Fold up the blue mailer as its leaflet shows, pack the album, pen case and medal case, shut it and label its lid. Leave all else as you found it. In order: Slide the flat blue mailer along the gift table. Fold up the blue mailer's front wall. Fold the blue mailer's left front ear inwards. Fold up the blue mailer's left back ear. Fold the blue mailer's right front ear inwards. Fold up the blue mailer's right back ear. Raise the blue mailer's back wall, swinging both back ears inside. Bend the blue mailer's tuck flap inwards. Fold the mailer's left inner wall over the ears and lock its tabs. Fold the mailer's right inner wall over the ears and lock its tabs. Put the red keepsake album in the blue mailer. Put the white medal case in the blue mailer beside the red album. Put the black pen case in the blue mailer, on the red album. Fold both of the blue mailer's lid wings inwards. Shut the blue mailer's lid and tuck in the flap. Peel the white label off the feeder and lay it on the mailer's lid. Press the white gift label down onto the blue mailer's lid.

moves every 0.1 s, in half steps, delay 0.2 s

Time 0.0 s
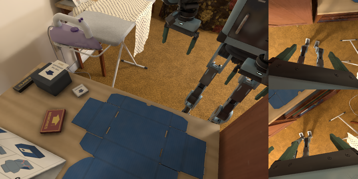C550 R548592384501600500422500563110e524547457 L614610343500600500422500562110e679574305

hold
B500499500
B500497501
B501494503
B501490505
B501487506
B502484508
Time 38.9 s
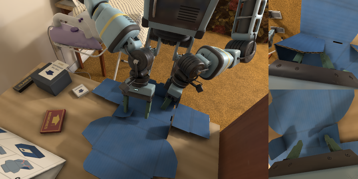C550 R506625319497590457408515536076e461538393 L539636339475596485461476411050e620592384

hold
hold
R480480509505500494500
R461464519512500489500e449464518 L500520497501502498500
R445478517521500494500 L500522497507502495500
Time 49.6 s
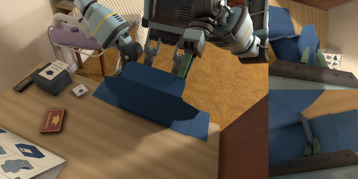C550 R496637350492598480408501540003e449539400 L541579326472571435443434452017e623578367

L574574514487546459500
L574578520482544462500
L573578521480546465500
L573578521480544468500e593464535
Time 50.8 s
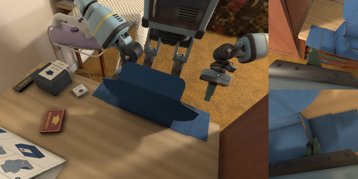C550 R496637350492598480408501540003e449539400 L585628340472563428407499536000e673566387

hold
L498500499
hold
L497498500
hold
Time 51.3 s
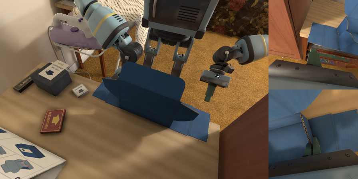C550 R496637350492598480408501540003e449539400 L587630341471562427407501537000e673566388

hold
hold
L498536490493504502500e492512501
L495566478488506505500e481528508
L491562464491504505500e475530502
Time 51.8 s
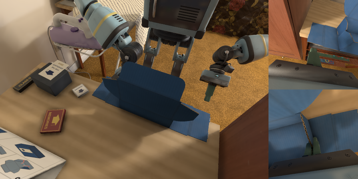C550 R496637350492598480408501540003e449539400 L586630341471562427407501537000e673567388

L485534452496502502500e475520490
L484510450e480506481
L487492459
L492472475
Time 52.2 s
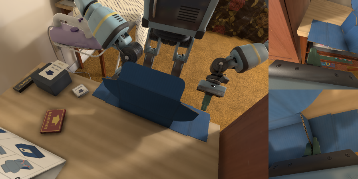C550 R496637350492598481408501540003e449539400 L585641334468556424408500539000e668572388

L492456491
L487444500
L482440503503500500500
L476442504
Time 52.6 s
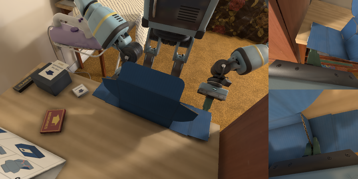C550 R496637350492598481409501540003e449539400 L583636328467556424408500540000e668570385

L473440504504500498500e495486478
L468444505505500497500e487490471
L462448505508500496500
L458452507511500496500
